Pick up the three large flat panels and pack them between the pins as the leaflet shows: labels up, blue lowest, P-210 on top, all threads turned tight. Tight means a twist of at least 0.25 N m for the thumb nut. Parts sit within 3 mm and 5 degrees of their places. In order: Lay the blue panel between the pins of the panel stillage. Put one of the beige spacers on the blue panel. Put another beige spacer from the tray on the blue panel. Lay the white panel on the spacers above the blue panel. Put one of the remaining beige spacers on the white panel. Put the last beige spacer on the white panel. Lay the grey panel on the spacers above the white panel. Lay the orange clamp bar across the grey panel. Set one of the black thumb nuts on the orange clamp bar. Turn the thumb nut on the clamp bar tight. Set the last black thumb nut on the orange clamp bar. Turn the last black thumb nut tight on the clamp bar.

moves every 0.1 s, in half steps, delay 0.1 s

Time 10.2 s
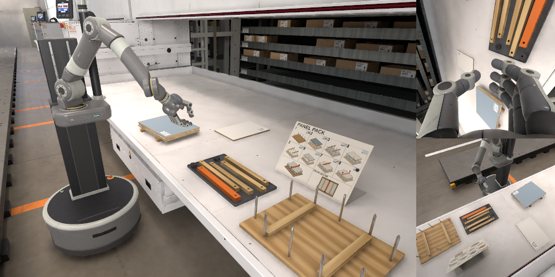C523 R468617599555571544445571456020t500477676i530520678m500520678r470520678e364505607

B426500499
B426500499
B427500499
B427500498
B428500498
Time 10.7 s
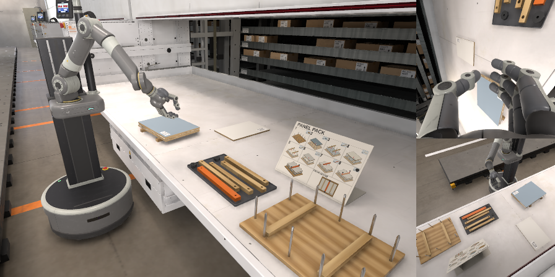C523 R446617633555571544445571456020t500477676i530520678m500520678r470520678e342505641

B429500499
B430500499
B432500499
B435500499
B437500499
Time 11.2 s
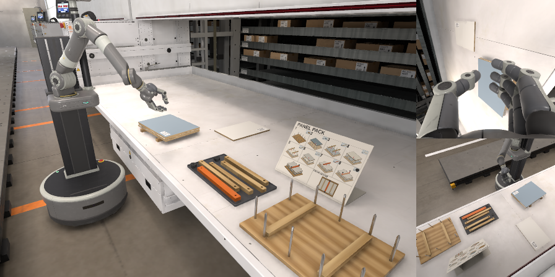C523 R425617666556571544444571456020t500477676i530520678m500520678r470520678e321505674

B440500499
B443500499
B447500499
B450500499
B454500499
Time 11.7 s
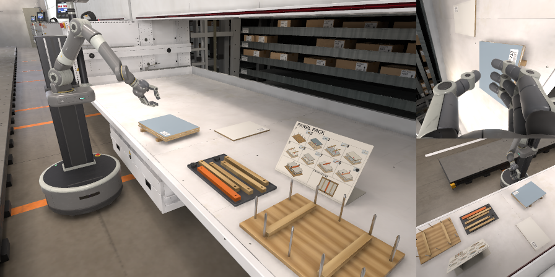C523 R408617693556571543444571456020t500477676i530520678m500520678r470520678e304505702

B458500499
B462500500
B466500500
B471500500
B476500499
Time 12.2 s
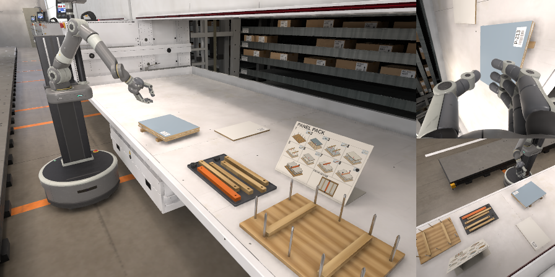C523 R396617712556571543444571456020t500477676i530520678m500520678r470520678e292505721

B481500499
B486500500
B491500500
hold
hold
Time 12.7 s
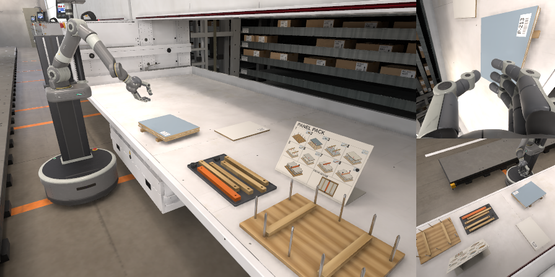C523 R391617720556571543444571456020t500477676i530520678m500520678r470520678e287505729

hold
hold
hold
R498546502
R495590507
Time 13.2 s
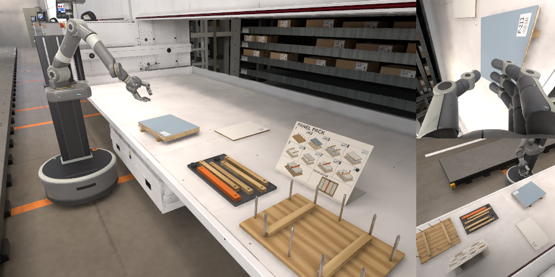C523 R391618720556571543444571456020t500477676i530520678m500520678r470520678e287505729

R496612509
R494606509
R494606509500500498500
R496606509
R496606509500500500500
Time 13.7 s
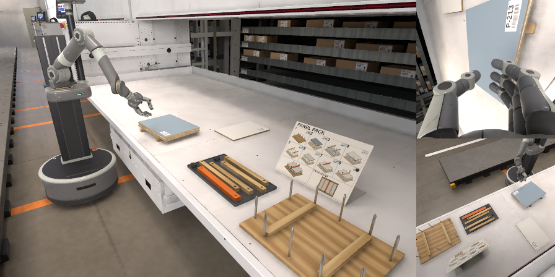C523 R390648722556571544444571456020t500477676i530520678m500520678r470520678e298518721

R493606508e542570479
R493606508500500500500e541574481
R496598509
R497560505
hold
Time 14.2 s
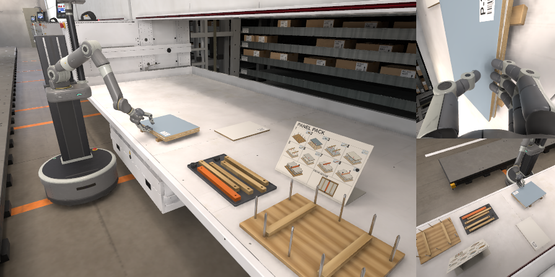C523 R389675724555571545445571456017t500477676i530518677m500518677r470518677e309537715

hold
R500506502i500504502m500505502r500504502
R500510502i500505502r500505502
R500526502500498500500i500506503m500506503r500506503
R500542502i500507503m500507503r500507503
R501552504498498502500i500510504m500511504r500511504
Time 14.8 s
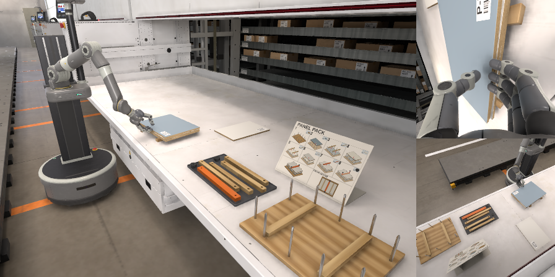C523 R388676724556570544445571456014t500477676i530514676m500514676r470514676e310540714

R504556507i500516506m500516506r500516506
R506562509i500521508m500521508r500521508
R502566508i500527510m500525509r500527510
R487560495i500525509m500528510r500529511
R465538479i500501500m500502500r500502500
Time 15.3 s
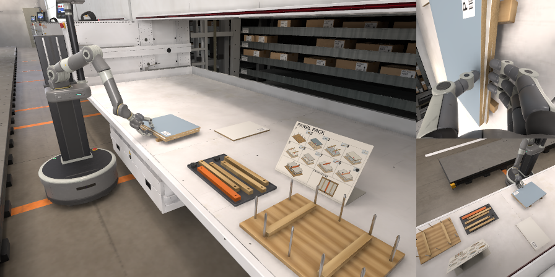C523 R388683724556569545446572456027t500472676i530523679m500522679r470522679e312546711

R455530471497500505500t500513498i500493497m500493498r500492497
R445524463t500522496i500492498
R441520455t500529495i500495499m500495499
R446518458t500522494i500507500m500508500r500508500
R466508473t500523493m500509500
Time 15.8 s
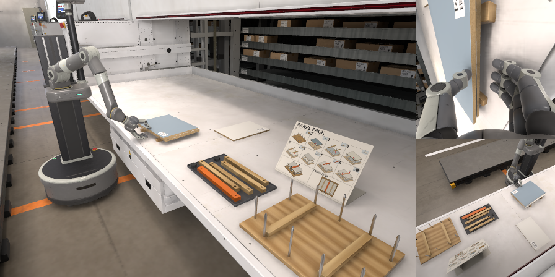C523 R379685717557568546447573457041t500457679i530522678m500522678r470522678e308546704

R483496489t500525492
R498486498t500524493
R500482502t500520493
R500488500
Rt500507498
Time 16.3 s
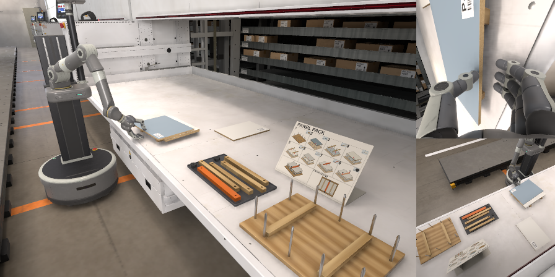C523 R375682714555570545446571456030t500477673i530530678m500531678r470531678e306542704

R500498500t500501500
Rt500496502
R500500502t500493503
Rt500491503
Rt500492503i500499500m500498500r500498500
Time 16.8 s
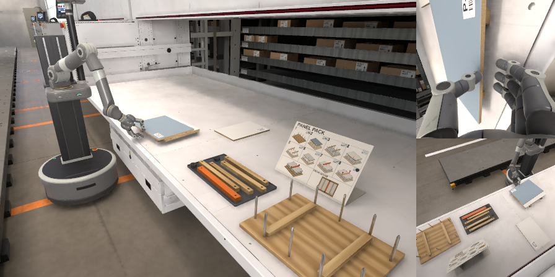C523 R375681714555571544445571455028t500480672i530530678m500531678r470531678e306541705

R512498508t500493503e509500512
R525498519t500495502
R522500518
R510500508
hold
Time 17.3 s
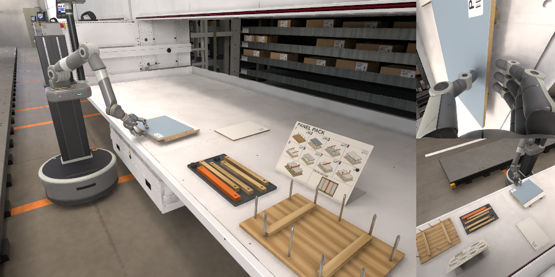C523 R379681717555571545445571455035t500470676i530529678m500529678r470529678e308541708

R500500500
hold
R510500508
R523500520
R532500526
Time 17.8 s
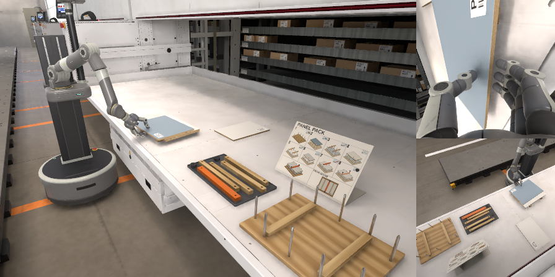C523 R381681718555571545445571455036t500470676i530529678m500529678r470529678e308541708

R532500526
R523500520
hold
hold
Rt500502500i500497500m500498500r500497500
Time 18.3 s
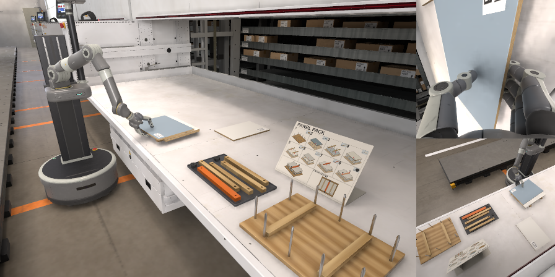C523 R386681723555571545445571455036t500470676i530529678m500529678r470529678e311543712

Rt500505500i500494500m500494500r500494500
Rt500505500
Rt500505500i500499500m500498500r500499500
Rt500505500m500501500
Rt500505500
Rt500505500
Rt500505498i500495498m500495498r500495498
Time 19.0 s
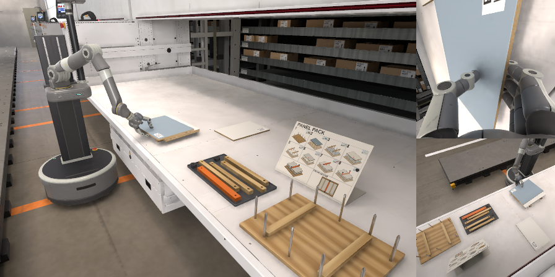C523 R386681723555571545445571455026t500478676i530526679m500527679r470526679e311543712

Rt500512495i500490497m500490497r500490497
Rt500519491i500487496m500486496r500487496
hold
R500490500t500518492
R500478500
R500466502r500491498
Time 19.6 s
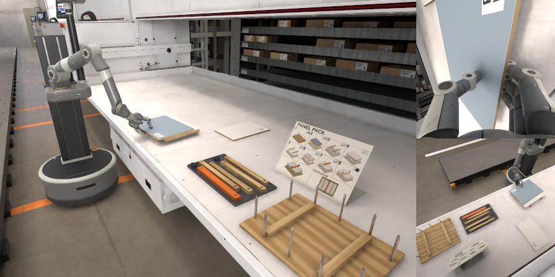C523 R386681723556570545446572456017t500481674i530521677m500521677r470522677e310543711

R502462502t500515494i500491498
R502454502
R502448502i500489497m500489497r500489497
R503446503
R505448505t500512495m500489497r500489497
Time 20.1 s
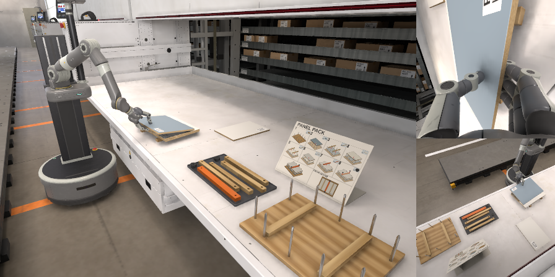C523 R387670723555570545445571456011t500486673i530520677m500520677r470520677e307534714

R505450505t500513495i500490497
R508450507500500500500
R509450506t500514494
R510448508i500491497m500490497r500490497
R510450508502500500500i500490497
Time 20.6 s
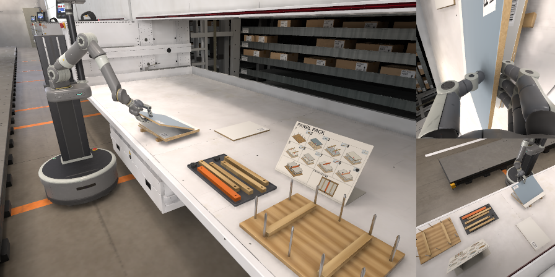C523 R389657725555571544445571456008t500486674i530518677m500518677r470518677e303525719

R510450508502500498500
R507464505t500514494
hold
R498494500t500515494
Rr500491497
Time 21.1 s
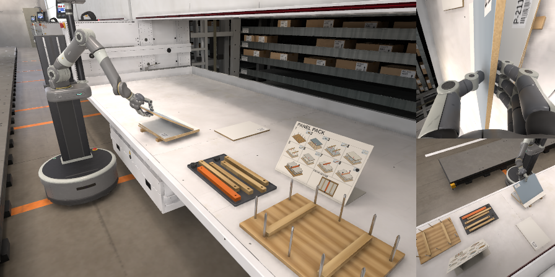C523 R391647727556570545446571456007t500486674i530517677m500517677r470517677e300519722

hold
hold
hold
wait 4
R513472514497500505500
R528446525495500507500e494476550
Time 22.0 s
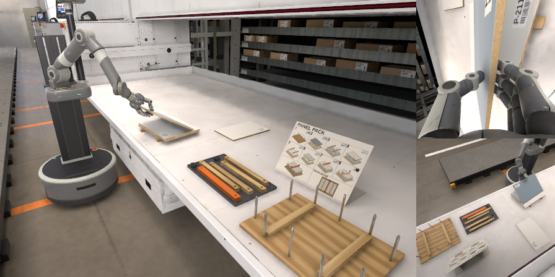C523 R391647727555570545445571456007t500487674i530517677m500517677r470517677e300519722

R538434533491500508500
R542438532490500510500
R546438535490500512500
R551440538489500515500
R554444544485500517500
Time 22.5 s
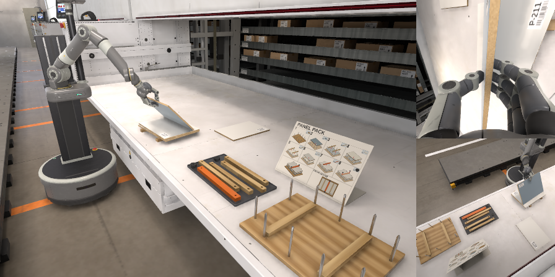C523 R403631736548579539439562451007t500486675i530517677m500517677r470517677e298514737

R555448546483500518500
R557454547483500518500
R559460547485500517500
R559464545485500517500
R552464540485500517500
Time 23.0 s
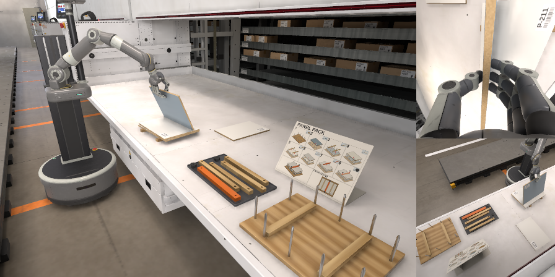C523 R418619749532591527429541443007t500486675i530516677m500516677r470516677e305520754

R533450528490500510500
R515430511495500503500
R505414505498502500500
R506416509
R511418522502504498500t500517491i500493498
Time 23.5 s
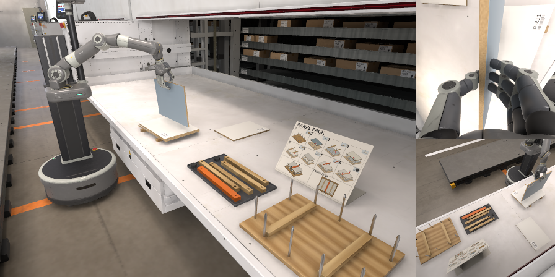C523 R424605754524595519425530441008t500485676i530516677m500516677r470516677e311529759

R513412532502506498500
R514408538500506500500t500519491i500491498m500490498r500490497
R518418537500506500500
R511450522
R501478506502502498500
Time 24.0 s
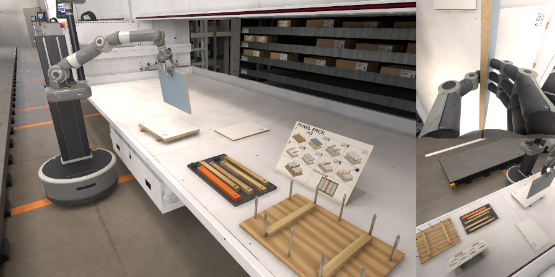C523 R429584763525595517422530445007t500485676i530516678m500516678r470516677e314534759

hold
hold
R500492500
B502500500
B505500500
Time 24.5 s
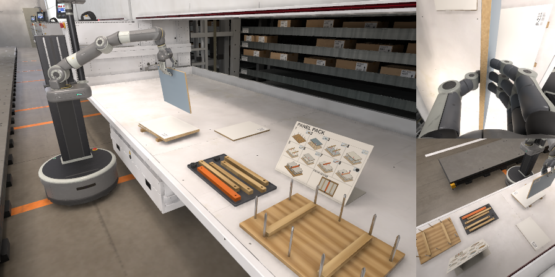C523 R429583763525595517422530445007t500485676i530516678m500516678r470516678e314534758

R498492498 B508500500
B512500500
B516500500
B519500501
B523500501
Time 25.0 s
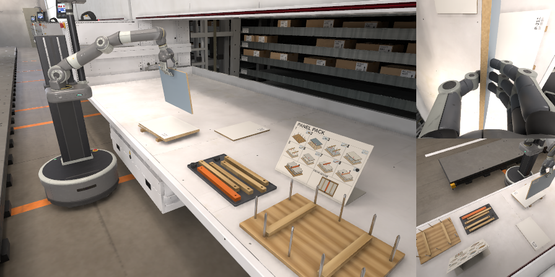C523 R432583758525595518422531445007t500485676i530516678m500516678r470516678e317534754

B526500500
B529500500
R498494498 B533500500
B536500500
B539500500
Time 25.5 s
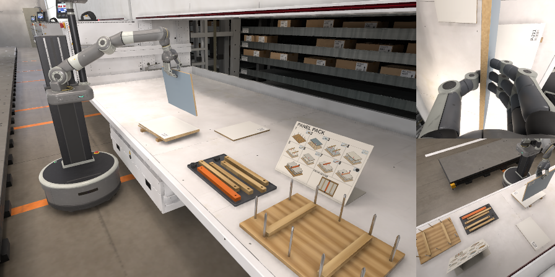C523 R441584745525595518422531445007t500485676i530516678m500516678r470516678e325534741

B542500501
B545500501
B548500501
B551500501
B553500501
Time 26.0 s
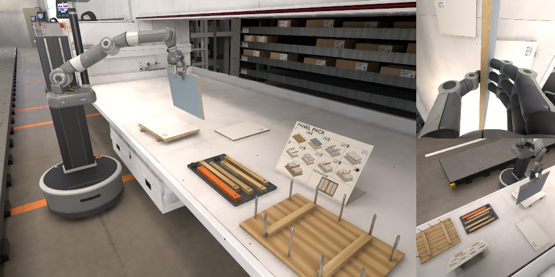C523 R454584724525595518422531445007t500485676i530516678m500516678r470516678e337534721

B555500500
B558500500
B561500501
B563500501
B564500501
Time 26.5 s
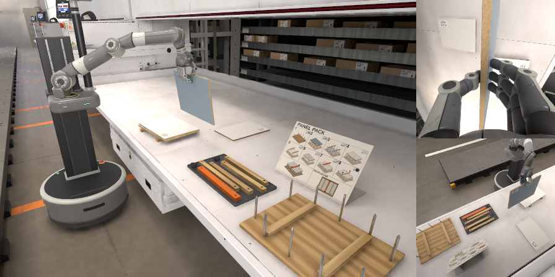C523 R470584698525595518422531445007t500485676i530516678m500516678r470516678e354534695

B566500501
B568500501
B569500501
B570500501
B572500501
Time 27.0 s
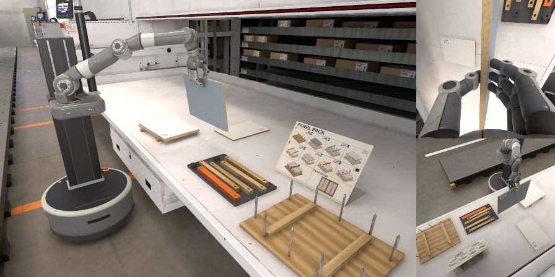C523 R490584667525595518423531445007t500485676i530516678m500516678r470516678e373534664

B573500501
B574500501
Rt500520490i500490496m500490496r500492497 B574500501
B575500501
B575500501
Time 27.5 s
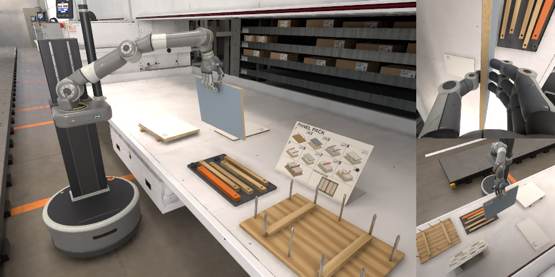C523 R512584633525595518423531444007t500485676i530516678m500516678r470516678e395534630

B576500501
B576500501
B576500501
B575500501
B574500501
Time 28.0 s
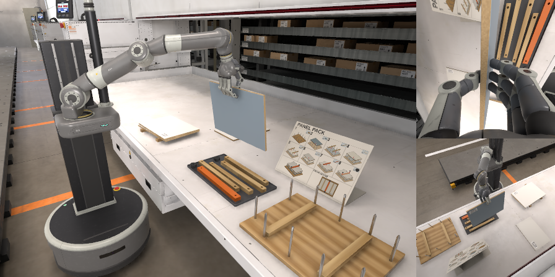C523 R534584598525595518423531444007t500485676i530516678m500516678r470516678e417534595

B574500501
B573500501
B572500500
B571500500
B570500501
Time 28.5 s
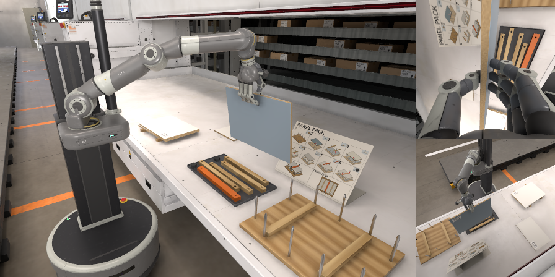C523 R556584565525595518423531444007t500485676i530516678m500516678r470516678e439534561

B568500501
B567500501
B565500501
B563500501
B561500501
